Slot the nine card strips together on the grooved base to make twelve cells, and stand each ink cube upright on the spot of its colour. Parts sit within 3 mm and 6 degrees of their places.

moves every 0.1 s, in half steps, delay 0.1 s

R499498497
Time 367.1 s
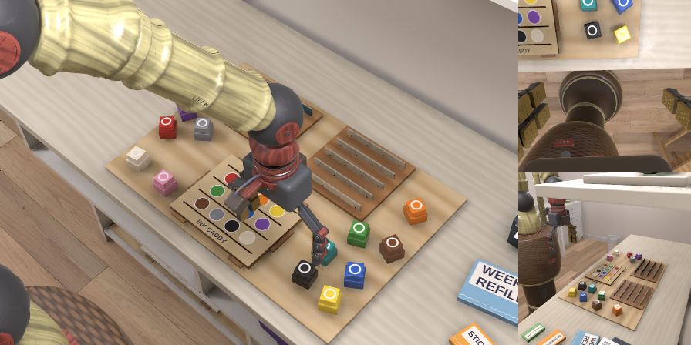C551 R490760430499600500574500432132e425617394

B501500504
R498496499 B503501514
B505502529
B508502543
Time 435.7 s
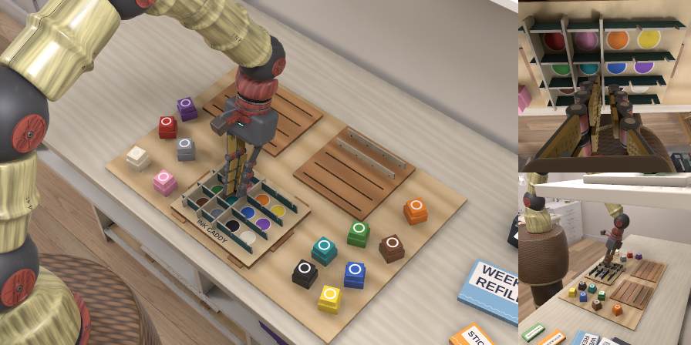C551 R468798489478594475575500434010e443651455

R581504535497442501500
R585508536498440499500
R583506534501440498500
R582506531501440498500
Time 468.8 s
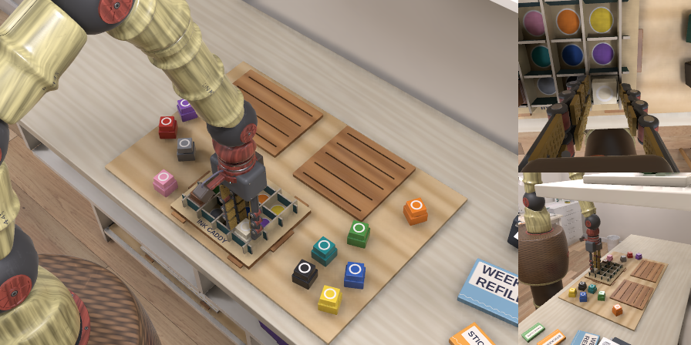C551 R471806470499600499572500431037e439642438

hold
R498480499
R500464496e483482483
R509444486501498498500e480470469
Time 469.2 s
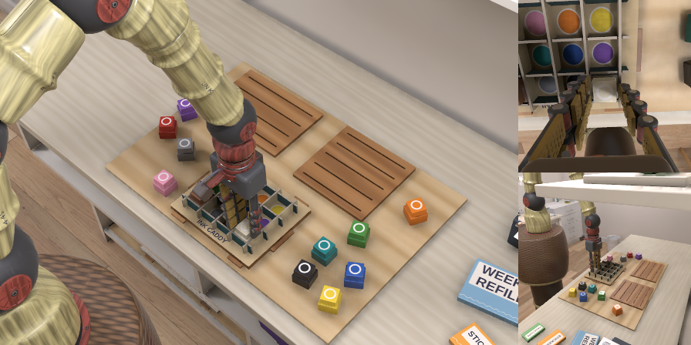C551 R471803470499600499572500431037e438641438

R520440471500492500505e484468462
R546458451500484500500e509482465
R567492429500478500500e535504470
R579510421500476500500e550514470
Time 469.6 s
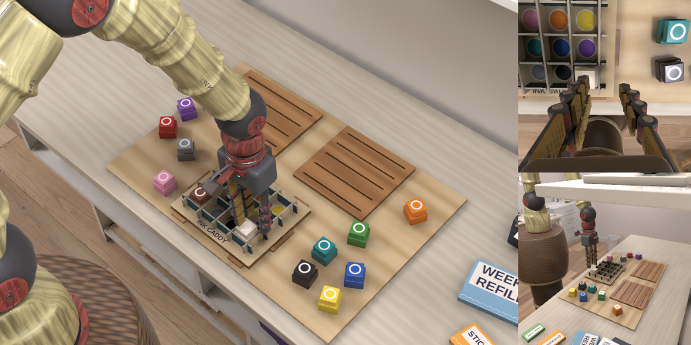C551 R478794463500600500577500437037e436635429

R582514420498474499500e552516470
R578514418498474499500e551518468
R575512420499474497500e549520467
R571514420499474497500e549522467
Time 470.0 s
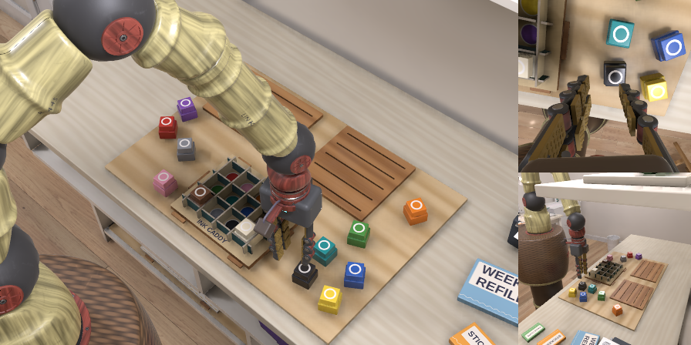C551 R495798446499600500588501452037e446638422

R568514427499476497500e547524471
R547518449499484497500e537524482
R528516472499492497500
R508510490
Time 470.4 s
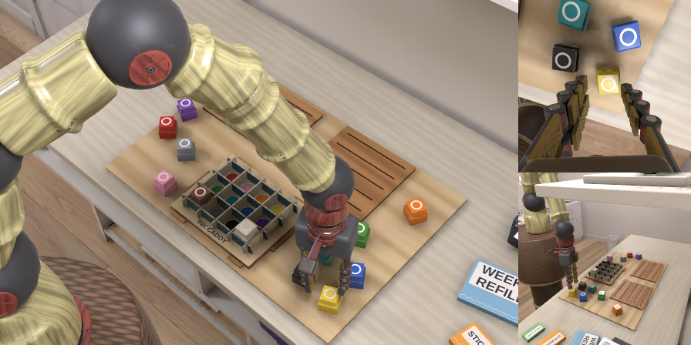C551 R507801434499600501594501465042e455642415

hold
R496498499
hold
hold
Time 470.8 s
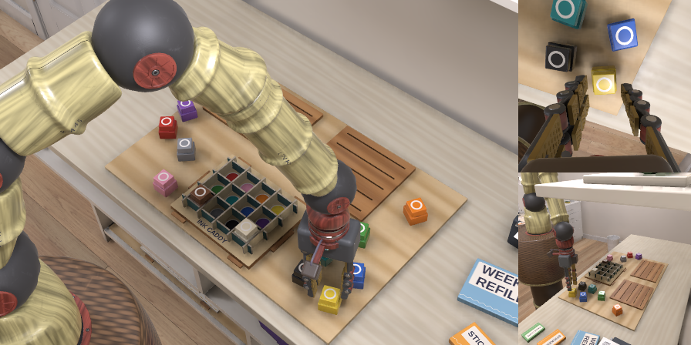C551 R508802433500600500594500466042e457643415

hold
R499512502498496499500
R500524506497494501500
R499526504
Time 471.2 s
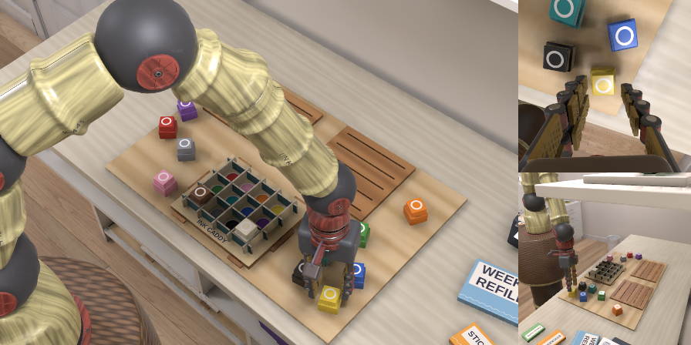C551 R508804433500600499594500467042e457644416

R500516500
hold
hold
R496496499501500498483
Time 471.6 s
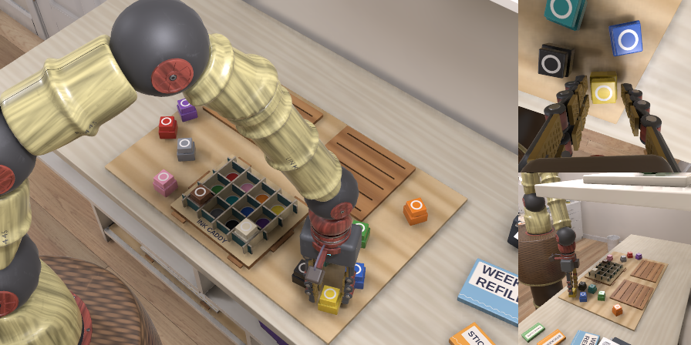C551 R508808434499600499595501468042e460647417

R498498499
hold
hold
hold
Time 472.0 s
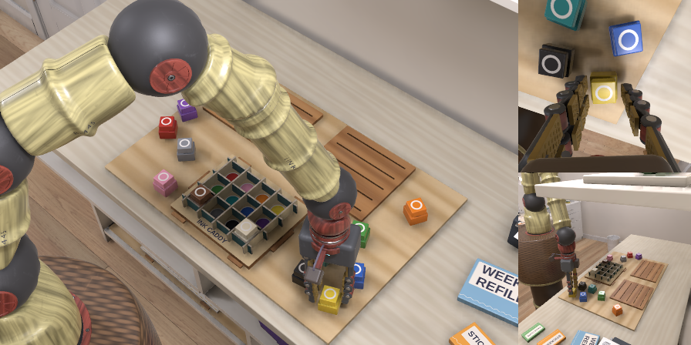C551 R508808434500600499595500468040e460647417

hold
hold
R498498499
R498498499500500500494
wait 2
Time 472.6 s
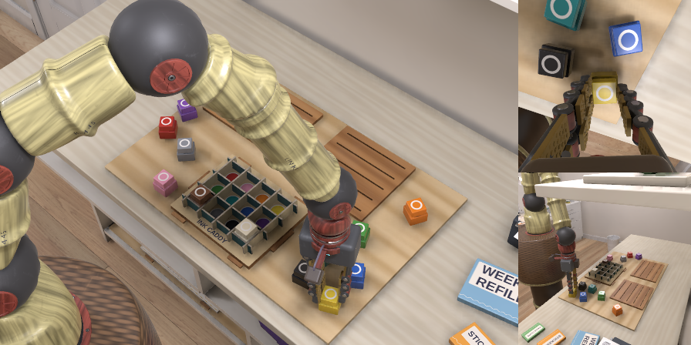C551 R508808434500600499595500468029e460647417

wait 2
R497482497
R496464500
R490440522502506501500
R477432545500512500500
R464446572500518500500
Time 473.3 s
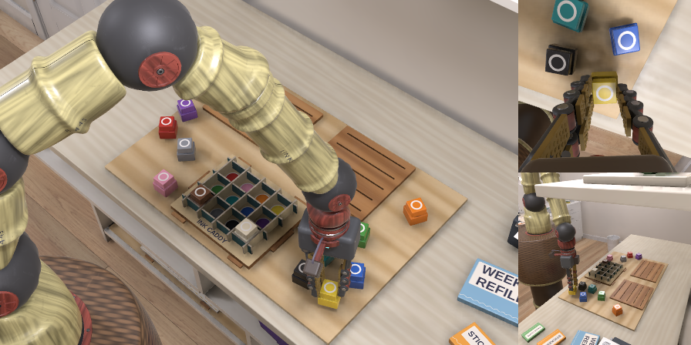C551 R507802436500600500594500467029e456643417

R454470594499522502500
R452490604501524503500
R452496604502526501500
R451500601504526501500
